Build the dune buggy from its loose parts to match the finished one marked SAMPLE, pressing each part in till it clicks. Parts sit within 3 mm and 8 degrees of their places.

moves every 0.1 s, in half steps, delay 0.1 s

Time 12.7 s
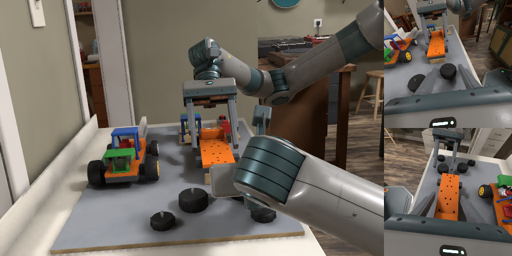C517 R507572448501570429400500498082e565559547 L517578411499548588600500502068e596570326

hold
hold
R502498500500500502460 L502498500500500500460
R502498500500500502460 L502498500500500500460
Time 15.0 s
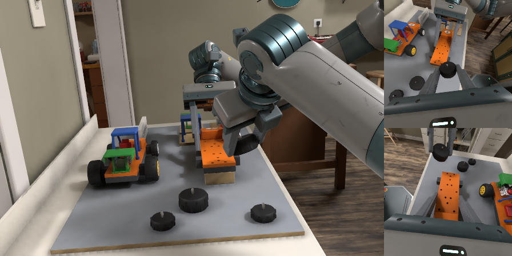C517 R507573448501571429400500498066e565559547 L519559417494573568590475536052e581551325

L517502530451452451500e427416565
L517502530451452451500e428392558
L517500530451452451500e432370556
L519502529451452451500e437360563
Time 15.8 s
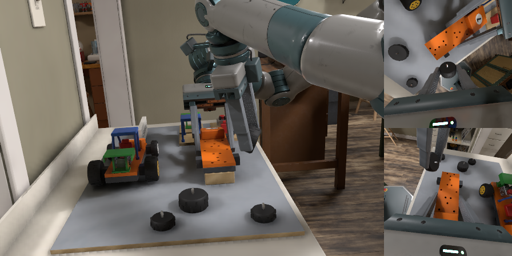C517 R507573448501570429400500498066e565559547 L525560428525595517530476592052e557509352

L517510528454454457500e478436627
L512530522464466467500e488472609
L507548515476476478500
L503560506
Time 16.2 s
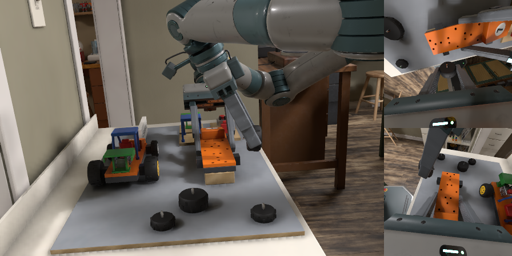C517 R507573448501570429400500498066e565559547 L527564433546589502501497600052e555502371

L502558500
L502540498
hold
L502504500
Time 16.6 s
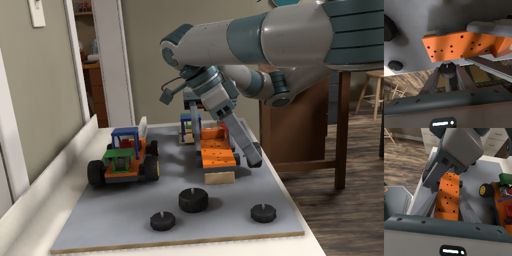C517 R507573448501571429400500498066e565560547 L527573434549587501498500600052e555507373

hold
hold
L502498500498500500500
L500498500
L496500499
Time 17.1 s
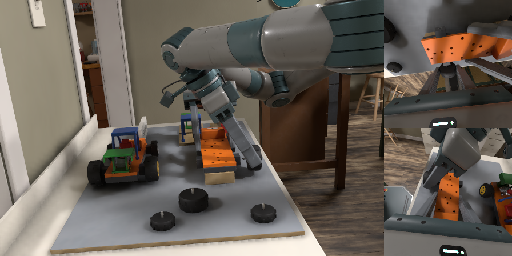C517 R507573448501570429400500498066e565559547 L527573434549587501498500600052e555507373

L494498499
L491498497
L490498500
L489498498
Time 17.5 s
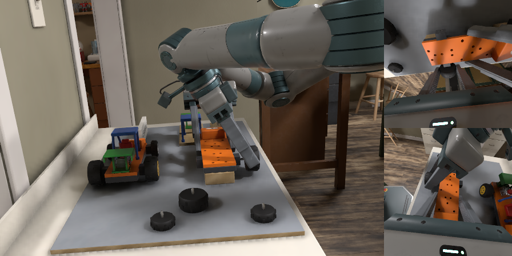C517 R507573448501570429400500498066e565559547 L525573434549587501498500600052e555507375

R504498499 L489498498
R508498499 L489498498
R512498498 L489498498
R514498500 L489498498
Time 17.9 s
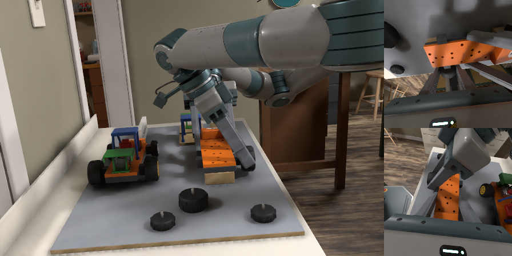C517 R507573448501570429400500499066e565560547 L523573434549587501498500600052e555507378

R518498497 L488498498
R520498497502494500500 L486498498
R522498496 L486498498
L486498498
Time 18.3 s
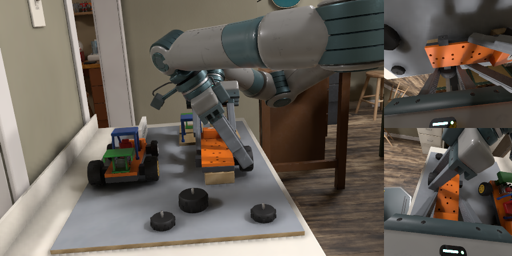C517 R507573448497570429400499502066e566560548 L522573434550587500499500600052e555507380

L485498496499496506500
hold
R502498498500500500500 L504498497500500500500
hold
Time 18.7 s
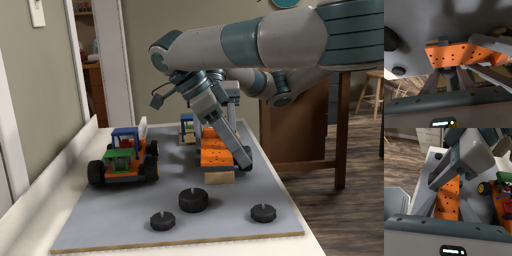C517 R507573448496571429400498503066e567560549 L522573434550586500500500600052e555507381

R502498500
hold
hold
hold
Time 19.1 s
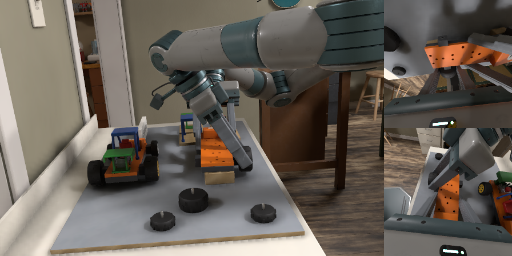C517 R507573448497570429400498503066e567560548 L522573434550586499501500600052e555507381

R502498498502496500500 L506496499501496504500
R503498493502490498500 L510496500501494506500
L510496498501492506500
L506496497502494502510
R502496498502500500500 L504496499502498502509
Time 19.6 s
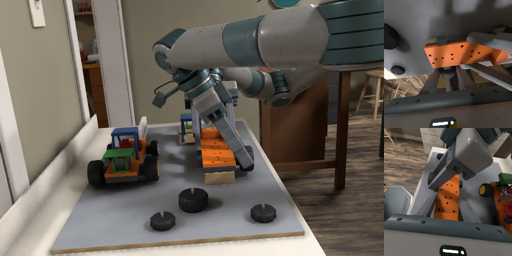C517 R507573448501571429400499498066e565559547 L523573434548588501498500600053e555507377

hold
hold
L502498498500500500500
hold
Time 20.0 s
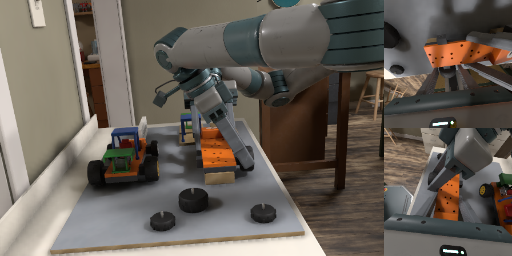C517 R507573448501571430400499498066e565559547 L523573434548588502497500600061e555506376

hold
hold
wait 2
L506498497
hold
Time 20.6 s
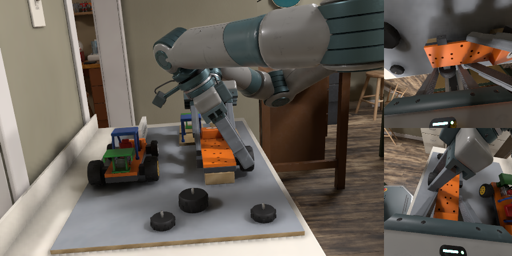C517 R507573448501571430400499498066e565559547 L523573434548588502497500600061e555506376

hold
hold
R502498500 L502474500
L501452496501502504500
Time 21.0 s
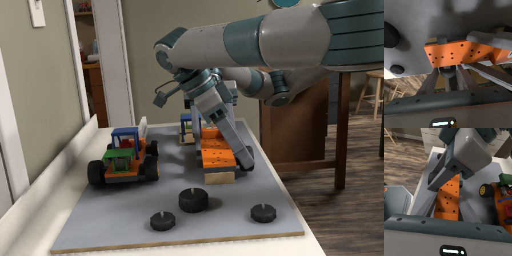C517 R507573448501571429400499498066e565559547 L523573434548588502497500600061e555506376

L492434487507508517500
L481440473513514532500
L467460459522522549500
L457484450526526561500
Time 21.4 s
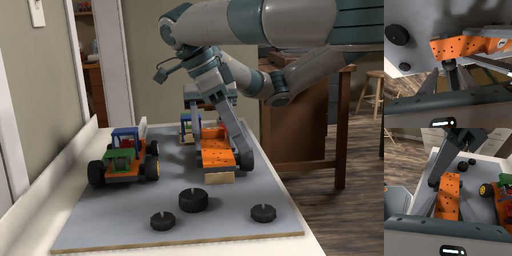C517 R507573448501571429400499498066e565559547 L520563430534594504505494600061e555498364

L453500447529530568500
L451504449532532570507
L451502449532532570500
L451502449532532570500
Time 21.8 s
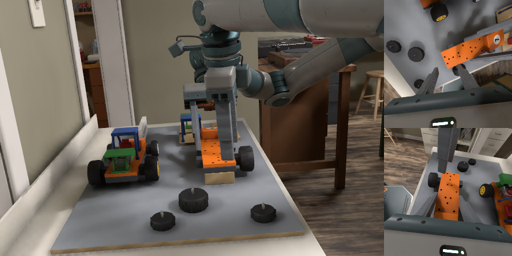C517 R507573448501571429400499498066e565559547 L511564422495598518528484594061e561497338

L453502449532530570500
L453502449532532570500
L453500449530532570500
L453498449530532570500
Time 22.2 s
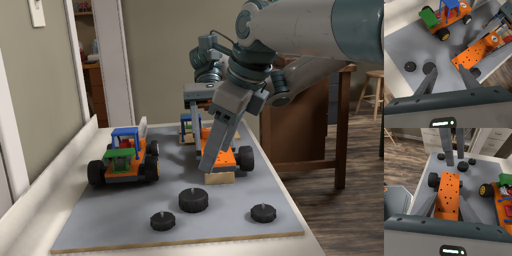C517 R507573448501571429400499498066e565559547 L502564413462584539553485584068e574507314

L455498449530530570500
L459500450531528568500e588586419
L469506458525522555500e568566444
L479514471517516540500e545548468
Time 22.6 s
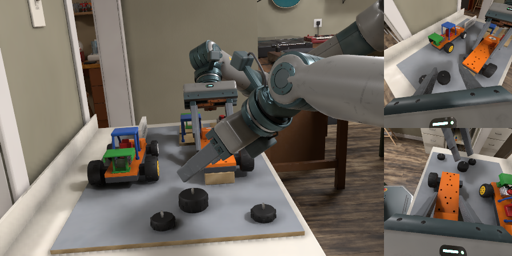C517 R507573448501571429400499498066e565559547 L495564404443556560570496571068e588521299

L488512486509508521500e520530489
L495506495
hold
hold
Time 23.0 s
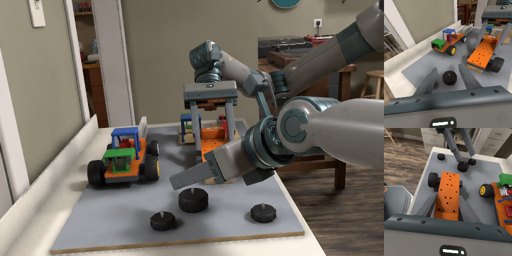C517 R507573448501571429400500498066e565559547 L493566403440548564573500569068e591525297

hold
hold
hold
L503500504
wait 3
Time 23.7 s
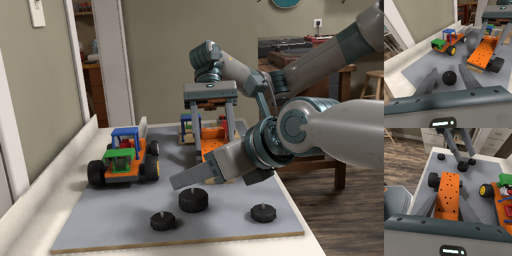C517 R507573448501571429400499498066e565559547 L493566403440549564573500569068e591525298

L502514500
L502532500500502502500
L502550498
L502554498
L504546499
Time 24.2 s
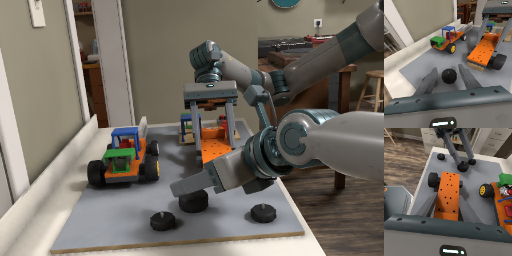C517 R507573448501571429400500498066e565559547 L493572403440548564573500568068e592529299

L504534499
L502518500
hold
L502500500
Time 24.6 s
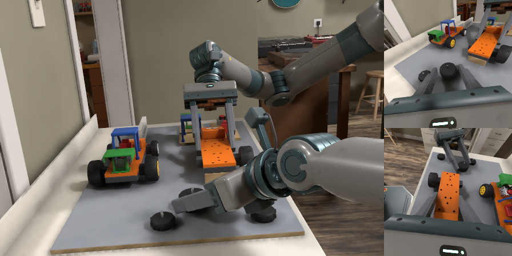C517 R507573448501571429400499498066e565559547 L493578403440548564573500568068e592532299

hold
L504498499500500500460
L502498500500500500460
L502498500500500500460
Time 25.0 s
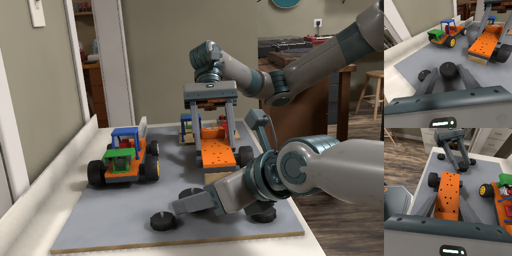C517 R507573448501571429400499498066e565559547 L493578403440548564573500568052e592532299

L502498500500500500490
L502498502500500500490
L502498502500500500490
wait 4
L502474502498502500500e490474500
L503454504492506503500e484452499
L500442512479520509500e464412506
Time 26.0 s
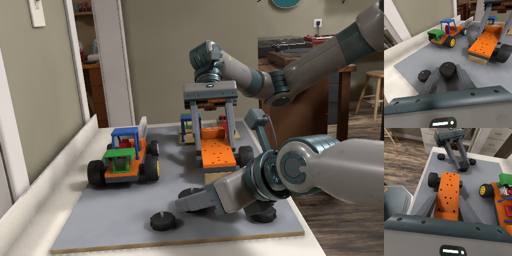C517 R507573448501571429400500498066e565559547 L493577403441548564574500568052e591529299

L502452524464536516500e452394518
L499462533451548520500e437392539
L500470536445554523500e439406548
L498476537441558524500
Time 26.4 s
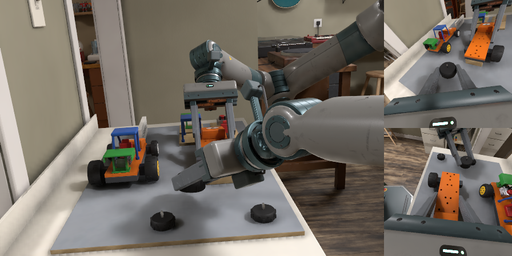C517 R507573448501571429400499498066e565559547 L493569406447555565583517553052e585516301

L500478536441558524500
L500480536441560524500
L498484537441558526500
L498486535441558526500
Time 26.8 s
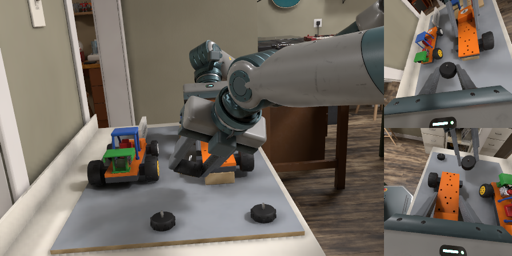C517 R507573448501571429400499498066e565559547 L492566413462572557590543506052e574501314

L496488535441558526500
L496490535441558526500
L495494533441558526500
L497498533439558526500
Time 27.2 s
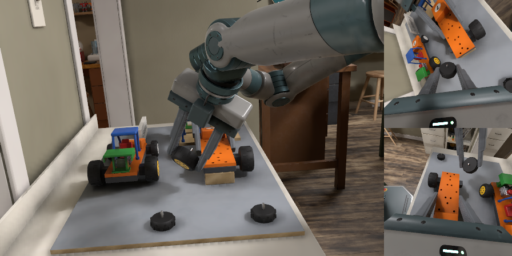C517 R507573448501571429400500498066e565559547 L491564419467583545579550465052e568494324

L497498533441556526500
L495500533441556526500e470452600
L493502534441556526500e476454599
L495504533441558526500
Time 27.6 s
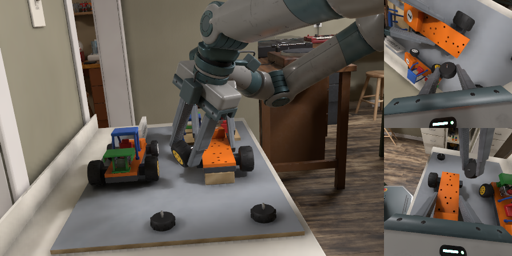C517 R507573448501571429400500498066e565559547 L490565426465591523548538421052e561484344

L495504533441558526500
L495512531445554525500
L497520529451548522500
L501536520466534516500
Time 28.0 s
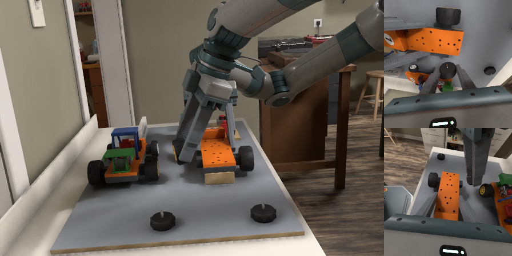C517 R507573448501571429400500498066e565559547 L488566431456590504514511402052e558479360

L504544512481520509500
L506536501
hold
L504504497
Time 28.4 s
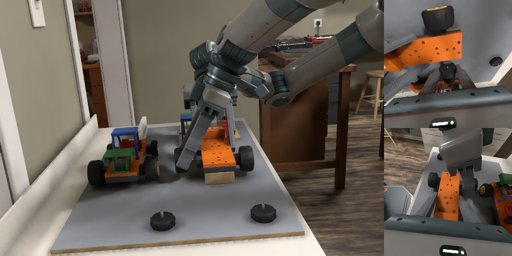C517 R507573448501571429400500498066e565559547 L488573434452588499501500400052e557481364

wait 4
L504496497
hold
hold
hold
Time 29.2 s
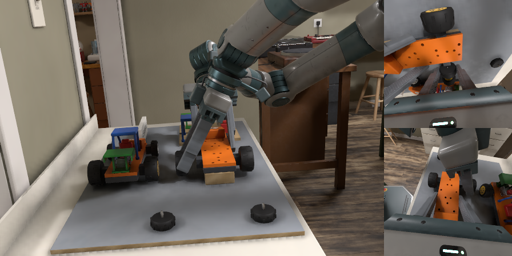C517 R507573448501571429400500498066e565559547 L489573433452588499501500400052e557481364

L502498498
L504498497
L507498495
L512498496
L513498496
L516498497
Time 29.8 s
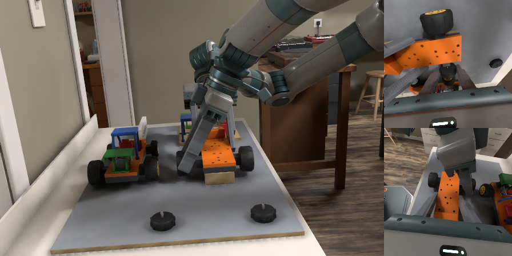C517 R507573448501571429400500498066e565559547 L490574433452588499501500400052e557481363

L516498499
L516496499
R498496498 L518498499
R494496499 L518498497
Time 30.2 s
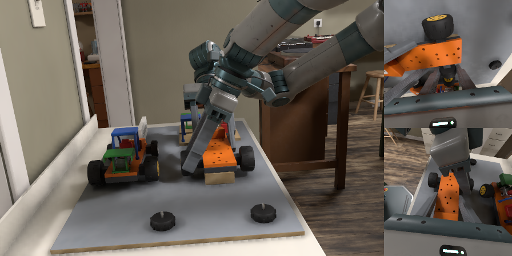C517 R507573448501571429400500498066e565559547 L492573433452588499501500400052e557480362

R492496499 L516498497
R488498500 L516498499
R486496500 L518498501500500498500
R484496501 L521498503
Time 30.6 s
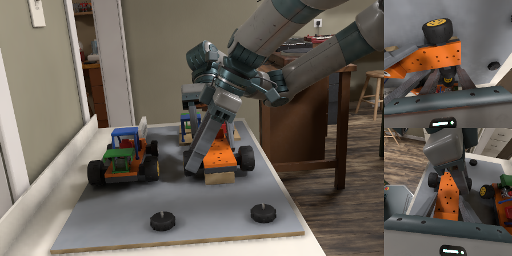C517 R507573447504571429400500495066e564559546 L493574432451587499502500400052e558480362

R482496501 L521498503
hold
hold
hold
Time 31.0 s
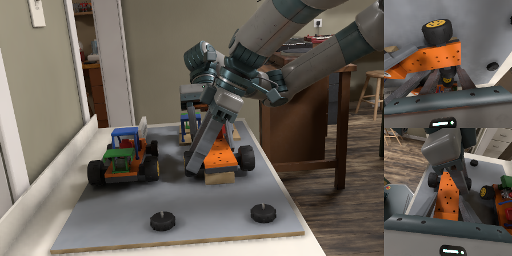C517 R507573447505571429400500493066e563558545 L493574432450587498503500400052e558480362

R494496503 L509498507
R505496503 L501496506
R506496501 L499496504
R506496501500506502516 L500498500500502498510
L502498498500500500509
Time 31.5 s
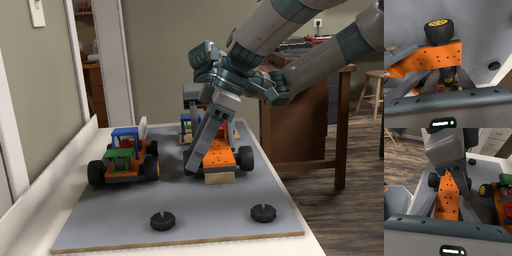C517 R507573448501571429400500498075e565559547 L493573433452588499502500400062e557480362

L502498498
hold
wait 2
R502498498 L502472500
L505448495504498497500
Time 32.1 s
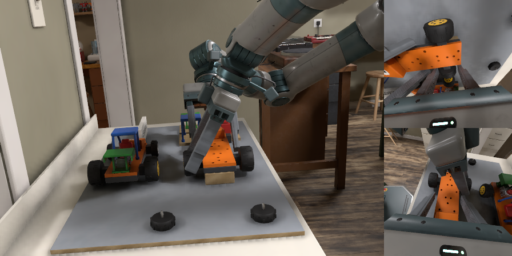C517 R507573448501571429400500498082e565559547 L493573433452588499502500400061e557480362

L518426485513486490500
R502494500 L536426470523472480500e518464446
R503476504 L552442457534458472500e520480424
R501452508 L560460448543448465500e523498405
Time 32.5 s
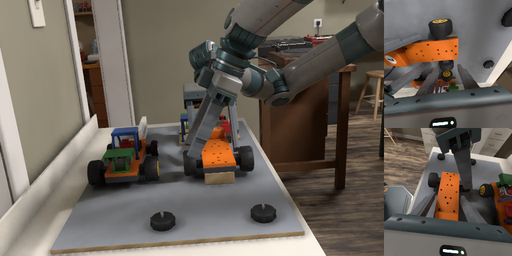C517 R507572448501571429400500498082e565559547 L496562430458591502512508401061e560473354

R493430497 L566476443548444462500
R484422474502498500500 L568480442550442459500
R468440430502496500500 L570480442550442459500
R456466392502494500500 L570480442550442457500
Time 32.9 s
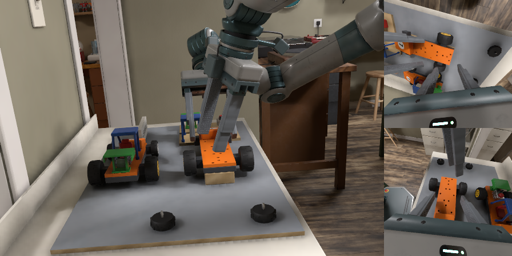C517 R505562446501571430400500498082e558553543 L507557421475595517547527416061e566476334

R447488365500494502500 L570480442550442457500
R444494353500494502470 L568480442550442457500
R443496351500494502500 L568478444548442460500e568542383
R443496351502494502500 L568478444548442460500e578542384
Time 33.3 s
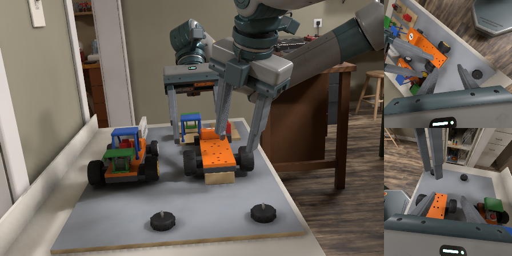C517 R496559424505571430400500493064e546550521 L518554411488591539579533447061e576482313

R444498353502494502500 L568476444548442460500
R444500355 L566476445550442459500
R448510369500496502500e473462359 L566478445550442459500
R455522388 L562478445548444460500
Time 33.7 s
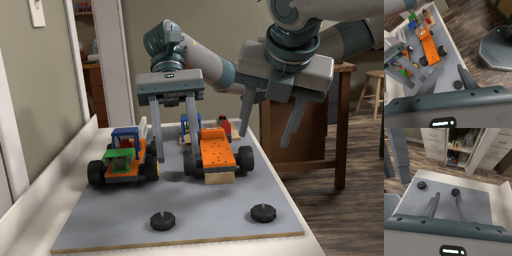C517 R486559398508572431401501489052e538542496 L529550402491579560597521487061e593490294

R472538426500498502500 L553480455541454467500
R484544462 L539484467530464475500
R494536491 L524490484518480485500
L512494496
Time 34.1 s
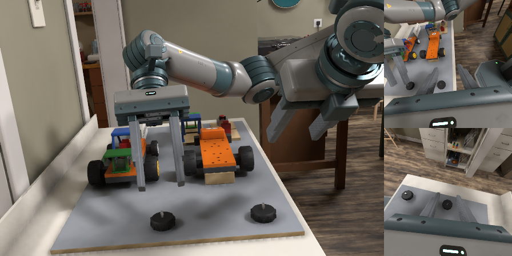C517 R481565385509573432401500487052e538541485 L538547393485565574598502517061e608496283

hold
L502498502500500500500
hold
hold
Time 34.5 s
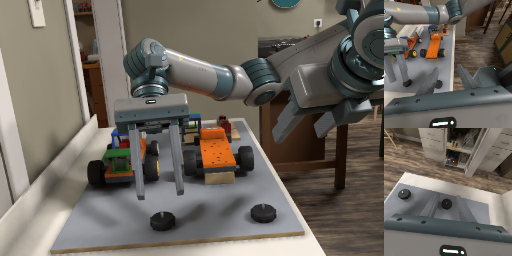C517 R481567386508572431401500488052e538542485 L538547393485564575598500519061e608496282

hold
hold
R501498504 L501498506
R499498506
L501498506
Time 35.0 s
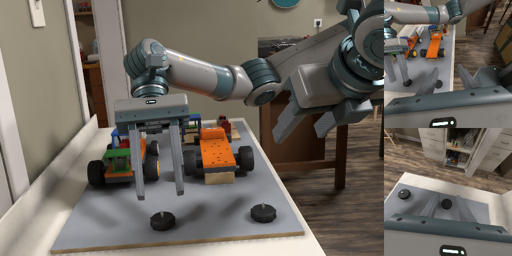C517 R481567386508572431401500488052e538542485 L538547393485564575598500519061e608496282

hold
hold
hold
R504514501
R504532501
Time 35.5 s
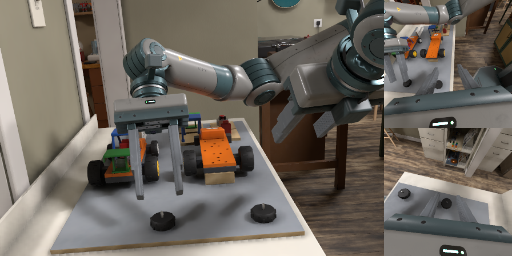C517 R481567386508572431401500488052e538542486 L538547393485564575598500519061e608496283

R504550501
R502552502498500500500
R502546502
R502534502
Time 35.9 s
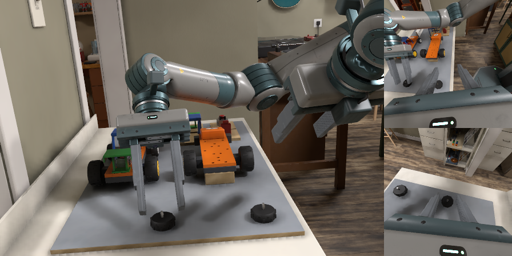C517 R481576386508572431401500488052e540546486 L538547393485564575598500519061e608496283

R502518502
hold
hold
hold
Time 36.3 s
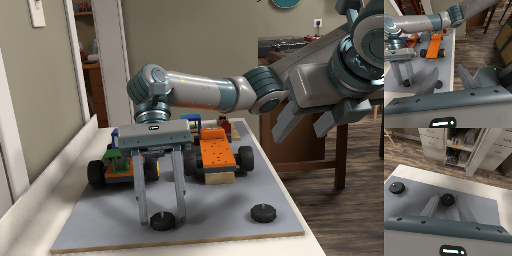C517 R481579386508572431401500488052e540547486 L538547393485564575598500519061e608496283

R502498502500500500460
R502498502500500500460
R502498502500500500490
R502498502500500500490
R502498502500500500490
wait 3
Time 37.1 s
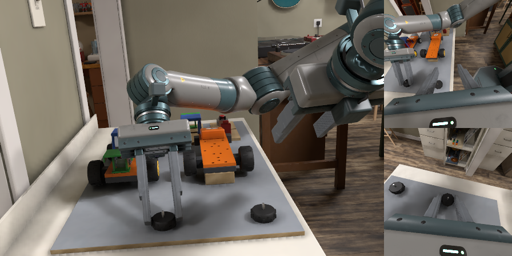C517 R481579386508572431401500488041e540547486 L538547393485564575598500519061e608496283

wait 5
R502474502
R503444504
R506404511504498501500
R516386526511496504500 L503498504
R539406565530492511500e477442532
